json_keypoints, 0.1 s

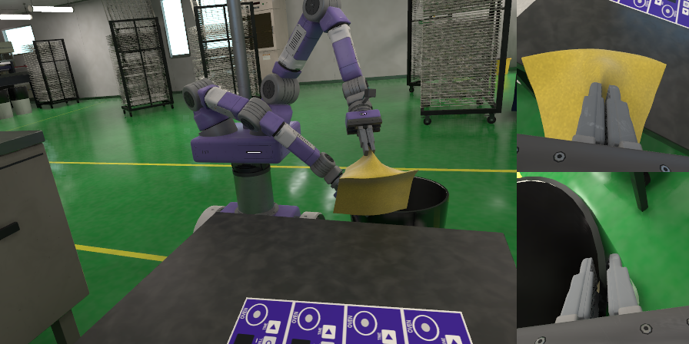R 177 506 488, 17 72 -67, 87 -42 -23, 16. L 344 531 757, 73 25 -64, 32 -95 0, 6. Camera 1396 664 1080, -86 -39 -33, -37 92 -11
{"right": {"points": [156.8, 419.6, 568.5, 161.8, 514.0, 492.5, 192.9, 498.9, 484.1]}, "left": {"points": [257.2, 501.4, 834.5, 348.5, 518.6, 757.5, 340.0, 543.5, 757.4]}}

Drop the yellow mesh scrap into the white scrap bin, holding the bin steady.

{"right": {"points": [157.9, 418.1, 565.8, 162.8, 512.0, 489.4, 192.0, 498.1, 481.4]}, "left": {"points": [211.3, 522.7, 833.2, 301.0, 546.7, 756.2, 291.2, 570.0, 756.2]}}
